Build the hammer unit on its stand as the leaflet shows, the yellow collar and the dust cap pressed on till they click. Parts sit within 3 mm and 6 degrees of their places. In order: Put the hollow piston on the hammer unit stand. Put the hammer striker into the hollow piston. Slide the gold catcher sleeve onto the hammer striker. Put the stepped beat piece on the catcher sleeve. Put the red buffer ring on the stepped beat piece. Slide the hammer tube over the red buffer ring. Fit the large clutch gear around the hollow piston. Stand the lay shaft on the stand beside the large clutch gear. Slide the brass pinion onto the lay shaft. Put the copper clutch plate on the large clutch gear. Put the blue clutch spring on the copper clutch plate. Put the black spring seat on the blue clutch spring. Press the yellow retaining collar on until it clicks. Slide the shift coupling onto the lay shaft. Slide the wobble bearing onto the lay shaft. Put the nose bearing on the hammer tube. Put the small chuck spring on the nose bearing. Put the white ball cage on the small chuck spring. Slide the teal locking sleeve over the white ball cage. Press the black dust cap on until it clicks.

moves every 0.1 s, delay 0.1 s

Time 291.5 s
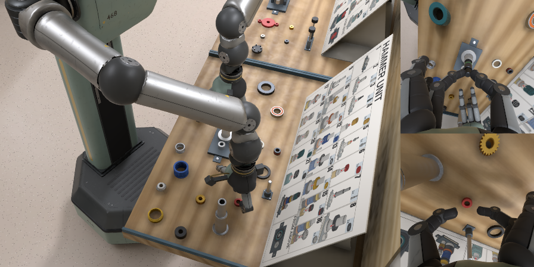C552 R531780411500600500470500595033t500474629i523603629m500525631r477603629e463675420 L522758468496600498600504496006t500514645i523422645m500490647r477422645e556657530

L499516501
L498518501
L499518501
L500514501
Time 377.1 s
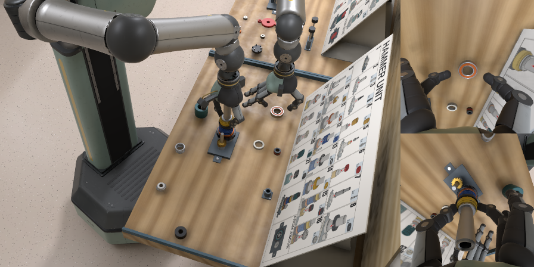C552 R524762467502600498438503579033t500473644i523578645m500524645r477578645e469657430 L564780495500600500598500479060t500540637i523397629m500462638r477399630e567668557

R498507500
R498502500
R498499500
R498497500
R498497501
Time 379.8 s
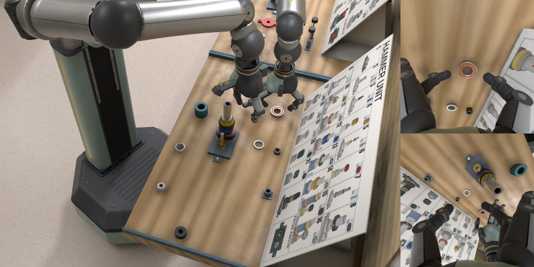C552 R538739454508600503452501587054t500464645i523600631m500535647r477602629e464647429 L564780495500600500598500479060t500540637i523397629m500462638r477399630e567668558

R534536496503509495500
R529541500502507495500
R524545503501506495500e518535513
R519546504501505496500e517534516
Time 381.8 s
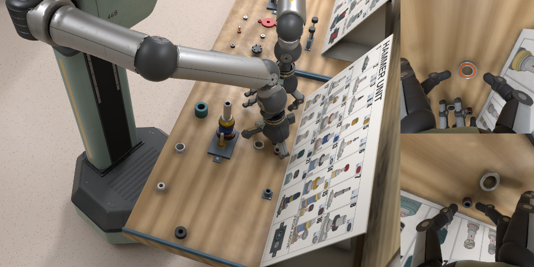C552 R562780453520598506469500595034t500472645i523600632m500524646r477600631e479679440 L564780495500600500598500479060t500540637i523397629m500462638r477399630e567668558

R498503500t500500501i500503497m500502501r500504496
Rm500513504r500504496
Rt500493502m500515505
Rt500496501m500508502r500502498
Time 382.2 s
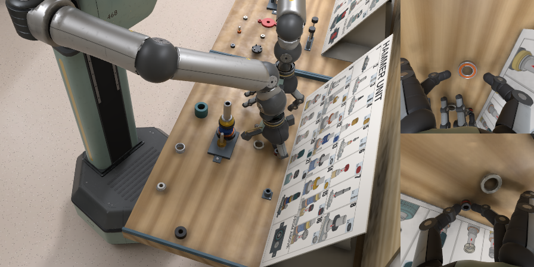C552 R562782453520598506469500595022t500478644i523599633m500518645r477598633e479680440 L564780495500600500598500479060t500540637i523397629m500462638r477399630e567668558

Rm500501500r500505496
Rt500501500m500498500
R499500500t500505500m500494500
R499501500t500509500m500491500
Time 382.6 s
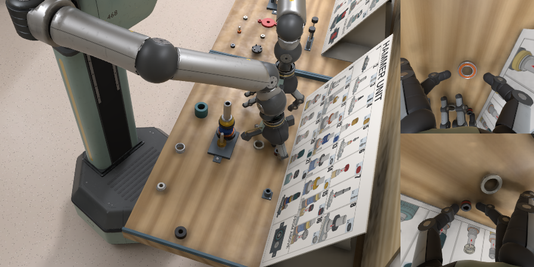C552 R562782454520598506469500595031t500475645i523599633m500524647r477600632e479680440 L564780495500600500598500479060t500540637i523397629m500462638r477399630e567668558

R498501501
Rt500505499i500503497m500493498r500500499
Rt500509497i500500499m500487495r500497502
Rt500511496i500497503m500484493r500494505
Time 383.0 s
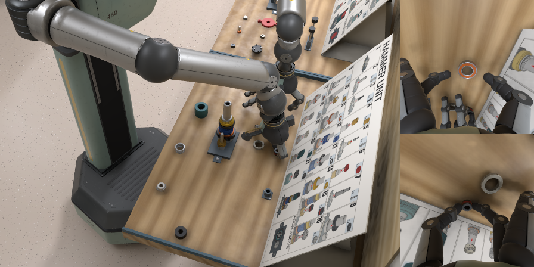C552 R562782453520598506469501595017t500481645i523598633m500516647r477601631e479680440 L564780495500600500598500479060t500540637i523397629m500462638r477399630e567668558

Rt500511496i500495504r500494505
R497500500i500495503m500486495r500495503
R496496497i500495503r500496503
R493491490500498500500i500496503
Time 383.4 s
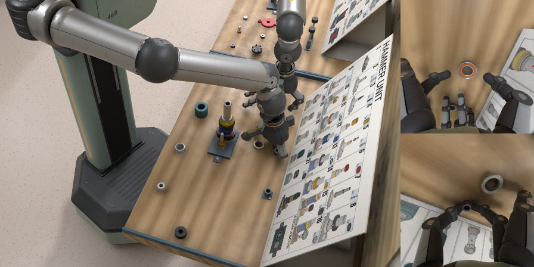C552 R562782453520598506469501595014t500482644i523593637m500514646r477592638e479680440 L564780495500600500598500479060t500540637i523397629m500462638r477399630e567668558

R488487477500495500500t500507498i500493504m500491497r500495503
R481487465501491500500t500504499i500495503m500494498r500499501
R475487458501488500500i500499500r500501499
R472486456500486500500i500499500r500501499
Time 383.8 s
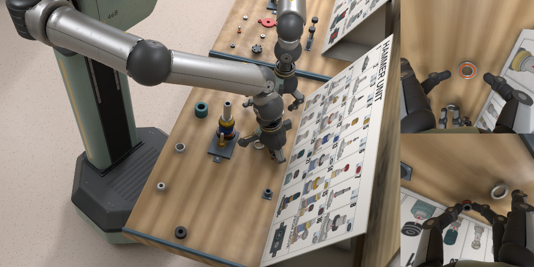C552 R557778444519598508462500592015t500482645i523585642m500515646r477588641e474676433 L564780495500600500598500479060t500540637i523397629m500462638r477399630e567668558

R470484462500484500500r500501499e477481475
R468483469500483500500t500506498i500496502m500491497r500498501e477480478
R467484481500482500500t500507497i500495502m500490496r500496502e478479482
R468484493501482500500t500508497i500495502m500488495r500495503e480479486
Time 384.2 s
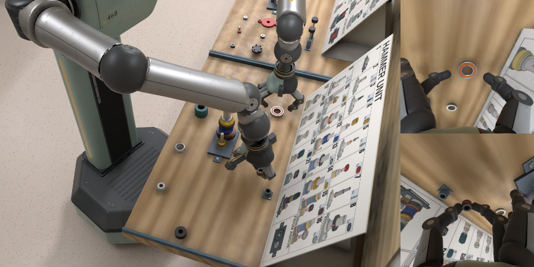C552 R545772428517598512441501581015t500482645i523584642m500515646r477589640e463668420 L564780495500600500598500479060t500540637i523397629m500462638r477399630e567668558

R469484508501482501500t500507497i500496502m500490496r500494503e483481490
R471484521500482501500t500504499i500499501m500494498
R473485533500483500500i500502499r500498501
R475485542500484500500i500503499
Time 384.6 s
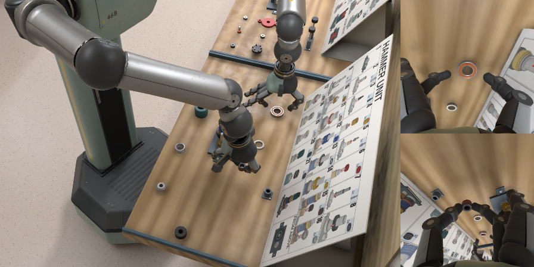C552 R532765430513598516422500562015t500483644i523579644m500515646r477582643e454658415 L564780495500600500598500479060t500540637i523397629m500462638r477399630e567668558

R479487546500486501500m500493497
R482489545500488501500i500502499m500494498r500501499
R487491538500490500500
R491494527500494500500i500501499e505493507
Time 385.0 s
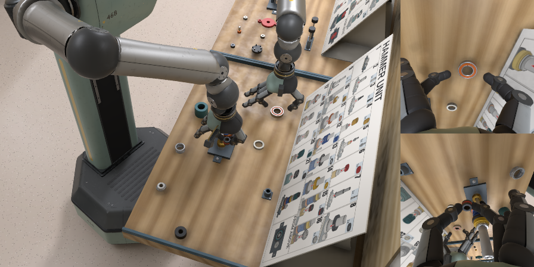C552 R522760449509598518410500543015t500482645i523582643m500515646r477582643e452652416 L564780495500600500598500479060t500540637i523397629m500462638r477399630e567668558

R495497514501497500500r500501499
Ri500501499
R499499500
hold
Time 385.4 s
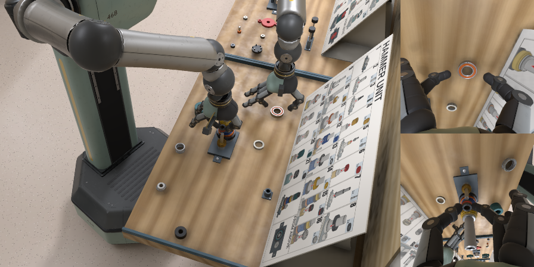C552 R520758457508598519407500538015t500482645i523583642m500515646r477583642e453650417 L564780495500600500598500479060t500540637i523397629m500462638r477399630e567668558

R499500500
R499505501500500501500
R499510501500500502500
R500511500
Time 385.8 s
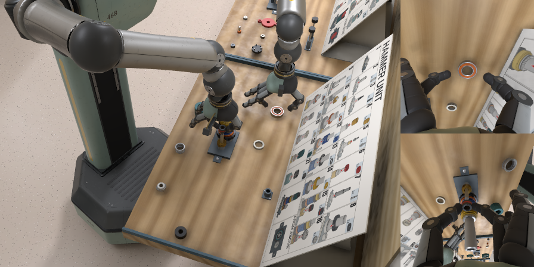C552 R520759457507598519407500538015t500482645i523584642m500515646r477584642e454651418 L564780495500600500598500479060t500540637i523397629m500462638r477399630e567668558

R499511500
R499514500
R498518500
R498519500
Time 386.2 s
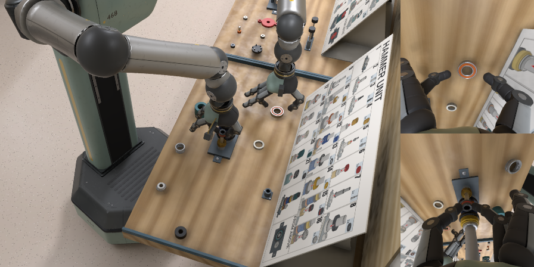C552 R521765457506598519407498538015t500482645i523584642m500515646r477584642e456655418 L564780495500600500598500479060t500540637i523397629m500462638r477399630e567668558

R498517500499500500500
R499509501
R499502501
hold
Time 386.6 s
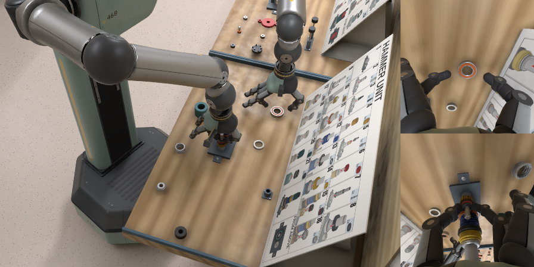C552 R521772457506598518407498538015t500482645i523584642m500515646r477584642e458659418 L564780495500600500598500479060t500540637i523397629m500462638r477399630e567668558

hold
R499498499t500503499m500495499
Rt500501500m500498500
R499498500t500499500m500500499
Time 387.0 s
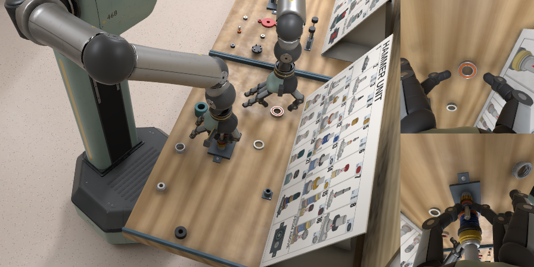C552 R521772457506598518407498538016t500482645i523584642m500516646r477584642e458659418 L564780495500600500598500479060t500540637i523397629m500462638r477399630e567668558

R498498499m500500499
R494496490500496500500t500499500m500501500
R489494480501490500500t500499500m500501500
R482493471501486500500t500497500m500503500e483498487
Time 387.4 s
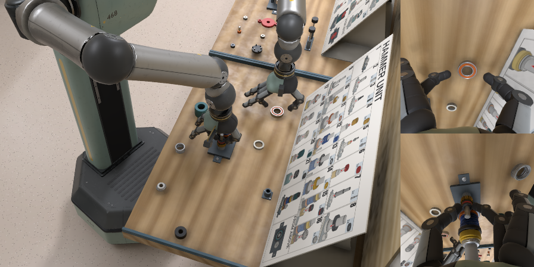C552 R520771455505598518407498535018t500481645i523584642m500517646r477584642e457658418 L564780495500600500598500479060t500540637i523397629m500462638r477399630e567668558

R477493465500483499500t500493500i500509495m500507500r500509495e477502482
R473495465500481499500t500491500i500511493m500510500r500514492e475502482
R471496468501481499500i500512492r500514491e476503484
R469499472501481500500i500510493r500510492e478505486
